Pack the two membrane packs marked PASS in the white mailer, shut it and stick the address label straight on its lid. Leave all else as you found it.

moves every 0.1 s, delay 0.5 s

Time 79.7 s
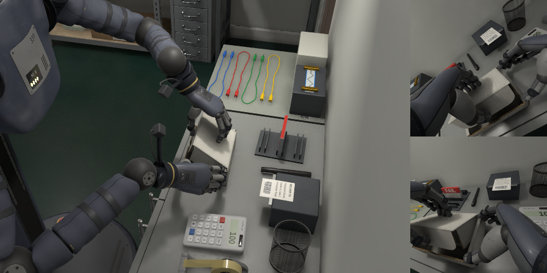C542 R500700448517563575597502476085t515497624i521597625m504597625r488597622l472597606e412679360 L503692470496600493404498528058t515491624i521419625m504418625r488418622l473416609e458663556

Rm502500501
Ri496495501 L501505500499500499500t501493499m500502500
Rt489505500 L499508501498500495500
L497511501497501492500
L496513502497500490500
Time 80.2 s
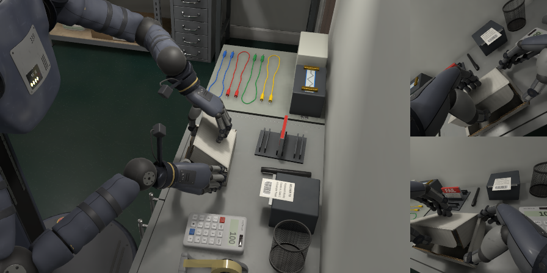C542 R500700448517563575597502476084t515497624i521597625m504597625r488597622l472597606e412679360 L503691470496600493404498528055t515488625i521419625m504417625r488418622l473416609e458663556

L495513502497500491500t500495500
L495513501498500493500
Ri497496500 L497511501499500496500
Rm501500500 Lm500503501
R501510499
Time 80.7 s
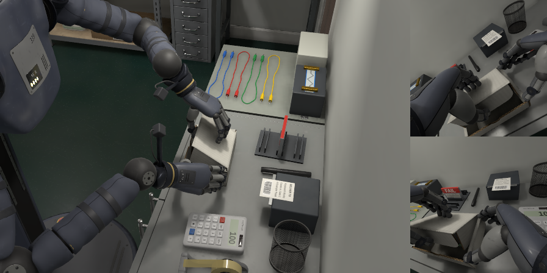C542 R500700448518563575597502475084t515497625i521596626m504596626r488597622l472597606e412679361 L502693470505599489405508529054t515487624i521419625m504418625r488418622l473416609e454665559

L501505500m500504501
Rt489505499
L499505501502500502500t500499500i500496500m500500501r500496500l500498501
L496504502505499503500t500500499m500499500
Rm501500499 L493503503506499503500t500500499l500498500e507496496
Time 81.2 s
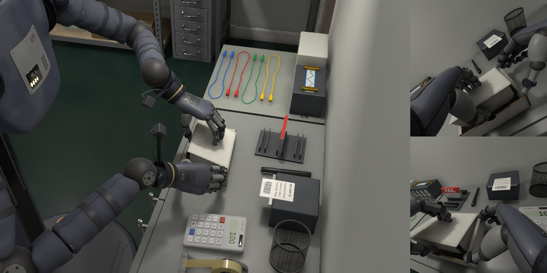C542 R500700448518563575597503475084t515497625i521596625m504596626r488597622l472597606e412679361 L500696470516598487406519528055t515488625i521418625m504416625r488418622l473416609e450668562

L492502503506499503500t500499500l500498499e506496497
L491502504505500504500t500502500
Rm500501500 L490503503503500505500t500503500
R500510499 L492504502502500504500t500503500m500505500
Lm500505500
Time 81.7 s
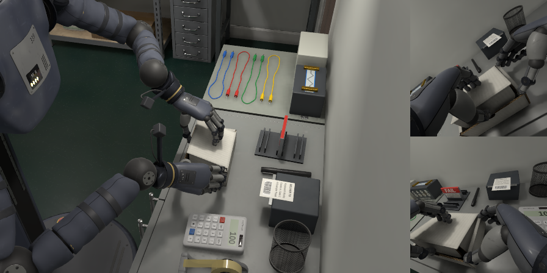C542 R500700448518563575597503475084t515497624i521596625m504596625r488597622l472597606e412679361 L499697471516598490406518528060t516490625i521416625m504413626r487415622l473413610e450668561

Rm500500501 Lm500505500
hold
Rt489506500
Rm500500501 L498501500
L494502501500500501500
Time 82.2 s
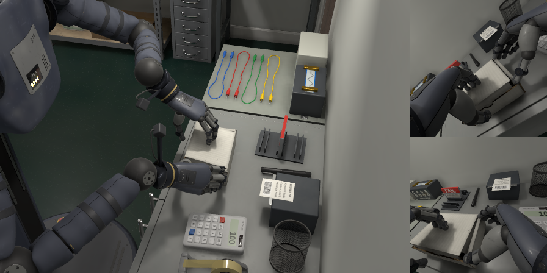C542 R500700448518563575597502475084t515497624i521596625m505597625r488597622l472597606e412679361 L494697473511599497405511529062t515491624i521414625m504413626r487414622l473411609e452667560

L490503502500500502500m500503499
L489503502501500502500
Rm500499500 L491503502501500502500
Rt490506499 L493504501500500502500
L495506501500500503500m501500500
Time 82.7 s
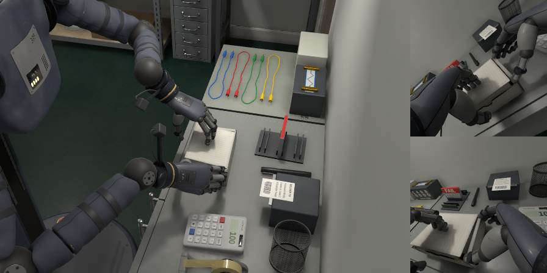C542 R500700448517563575597503475084t515497625i521596625m504597626r488597622l472597606e412679361 L493697473510599497405511529062t515492624i521414625m504415626r487414622l473411609e452667560

L497506501501500503500
L500506500
L501504500m500500501
R500507499i498497501 L501500500
R499503499 L501496500
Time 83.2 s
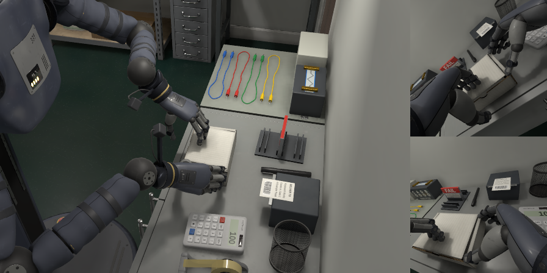C542 R500700448517563575597503475084t515497624i521596625m504597626r488597622l472597606e412679361 L488698474507600497405508529062t515492624i521414625m504416625r487414622l473411609e450668561

R499496498 L502492500m499500500
R498488498m500499499 L501489499m499499500
R498486498t495503500i500499500 L500490499m500499500
R499491499t503498501i502502500
Rt508495500i502503499m500501500 L500498500
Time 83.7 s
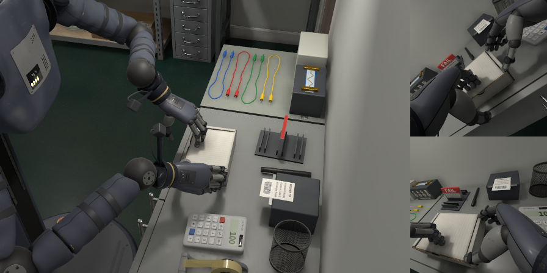C542 R500700448517564575597503475084t514498624i521597626m504597626r488597622l472597606e412679360 L487700474505600498404505529062t515492624i521414625m505415626r487414622l473411609e450668561

R500500500t508495500
hold
hold
Rt501499500
L499499501
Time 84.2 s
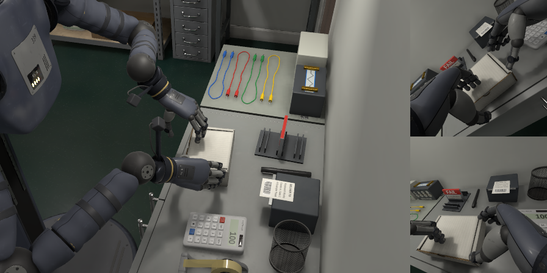C542 R499696447516565575597504476079t508501624i520595626m504596625r488597622l472597606e413678359 L487696474505600498404505529062t515492624i521414625m504414626r487414622l473411609e451668560

hold
L500500500
hold
hold
R508498496497501495500t500505500i500495500m500495500r500496500l500497501 L504499502500500502500t500495500i500505500m500504500r500504500l500506500
R517495491494502490500t500513500i500487500m500487500r500488500l500489503 L509497504500501504500t500487500i500513500m500512500r500512500l500513500
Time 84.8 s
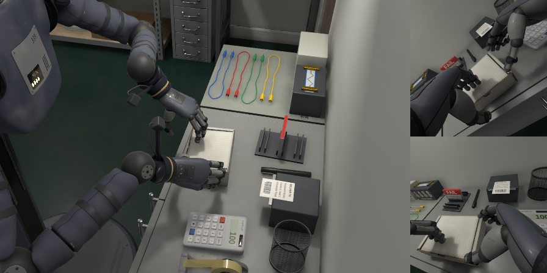C542 R499696447516565575597504476084t515497624i521596625m504596625r488597622l472597606e413677359 L487695474505600498404505529062t515492624i521414625m504414626r487414622l473411609e451667560

R522494488492502487500t500513500l500491503 L514494506500501505500m500512500r500512500l500513500
R524494487491502485500t500512500i500488500m500488500r500488500l500489502 L518493507500502507500t500489500i500512500m500513499r500512500l500513500
R523495488490503484500t500511500i500488500m500488500r500488500l500486500 L521492508500502508500t500491500i500512500m500513500r500513500l500513500
R520496490490503483500t500511500i500488500m500488500r500488500 L522492508500502508500t500491500i500512500m500512500r500513500l500512500
R518497491490503483500t500510500i500488500m500488500r500488500l500490500e496509510 L519493507500502507500t500491500i500511500m500511500r500511500l500505500e509487501
R516498492490503483500t500509500i500495500m500496500r500495500 L515494506500502506500t500490500i500505500m500506500l500505500
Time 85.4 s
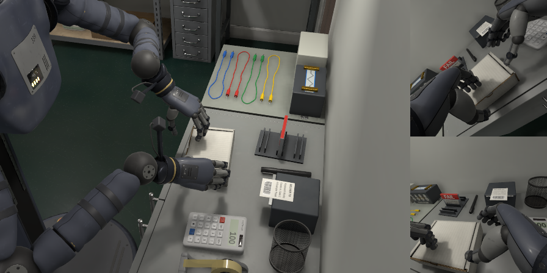C542 R505694444526567569596490474063t515507624i521585625m504586625r488587622l472588609e413678360 L490694475500600499404501530042t515482624i521425625m504424626r487424622l473423609e453665561

R515498493491503484500t500504500i500495500m500496500r500495500l500495500 L511495505500501504500t500497499i500502499m500502499
R514499494491503484500t500503500m500497500r500497500 L509496504500501503500t501484495i499510497m500506498
R513498494490503483500t501500500i500499500m500500501r500497500 L511496504500501504500t500498500i500501500m500501500
R513499494490503483500t501509498i500495499m500498499 L515495505501502505500t501487496i500506498m500504499
R515499493490503483500t500502500i500499500m500499500 L519493507501502507500t499505503i501496502m500498501
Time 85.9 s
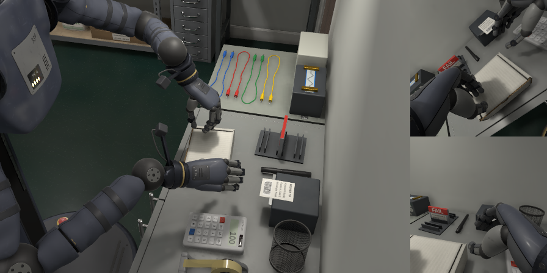C542 R517692438549568555587457475031t515523624i521569625m504570625r488570622l472572609e412682365 L500690479487599499407488533013t515469624i521441625m504441626r487441622l473437609e457659562

R516499493491503484500t500506499i500496499m500497499 L522492508500502508500t500497499i500502500m500501500
R516502493491503485500t500498501i500502501m500499501 L520492508500502508500t501489496i499507498m500503499
R514508494492502487500 L517493507500502506500t500504501i500498500m500498500
R510515496t500497501 L512495505500501504500i500496501m500497501
R506518498i500501500 L508497503500501503500
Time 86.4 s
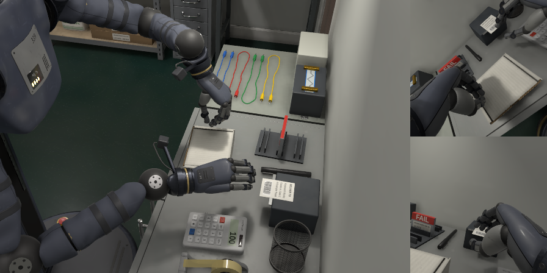C542 R526691434571558540568429481021t515530623i521564625m504567625r488567622l472569609e407691377 L507688482477597500409479536000t516458622i521445624m504445624r487441622l473440609e460656560

R503511498 L504498501
L501499500
hold
hold
hold
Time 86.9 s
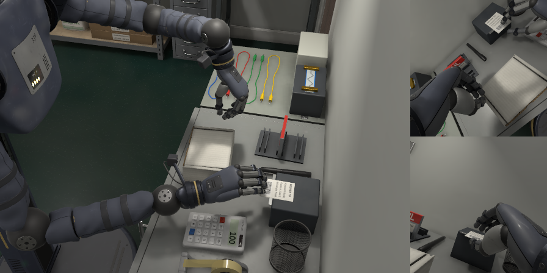C542 R532695431581549533555417488023t515528624i521566626m504566626r488567622l472569609e403698398 L514685485468595501413470538004t515462624i521443625m504443625r487441622l473440609e464653558

hold
R500499500
hold
hold
hold
R505502499
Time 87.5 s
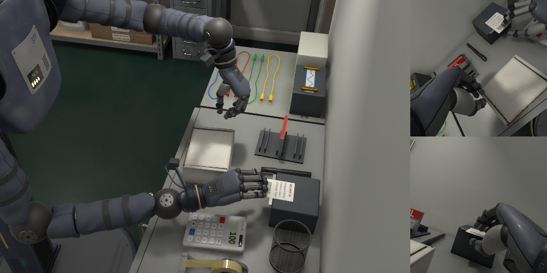C542 R533697431581548533555417488024t515527625i521566626m504566626r488567622l472569609e403698403 L515684485467594501413469539007t515464624i521443625m504442625r487441622l473440609e464652557

R509503498
R511503498
R510502498
hold
R501500500
hold
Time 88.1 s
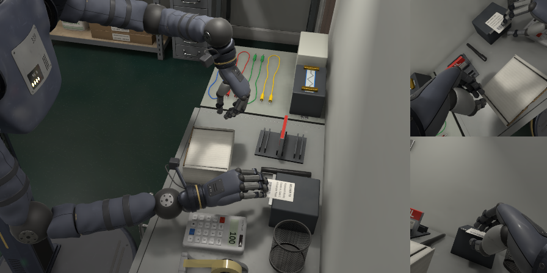C542 R534697430581548533554417487024t515527625i521566626m504566626r488567622l472569609e404698404 L515684485467594501413469539007t515464624i521443625m504442625r487441622l473440609e464652557

hold
Rt500506500i500494500m500494500r500495500l500495500
hold
Ri500494500m500494500r500494500l501495500
Rt500505500i500494500m500494500r500494500l501495500
